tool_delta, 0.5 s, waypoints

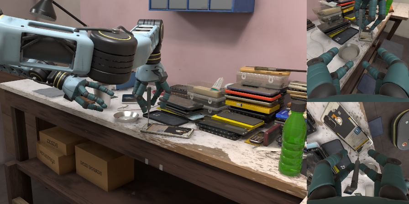R -4 283 970, 2 99 13, -89 7 -44, 44, tips 19 -30 131, 19 30 131, -19 10 129, -19 -14 131. L -157 293 1024, 89 42 -16, -17 0 -98, 87, tips 19 52 131, 19 -51 131, -19 -18 131, -19 18 131. Camera 1070, 0 27 96, 100 -1 0

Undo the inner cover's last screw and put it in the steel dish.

R500498502498499484501i500500500m500485493r500518492 L500500500500500500499t500500500i500500500m500500499r500500499
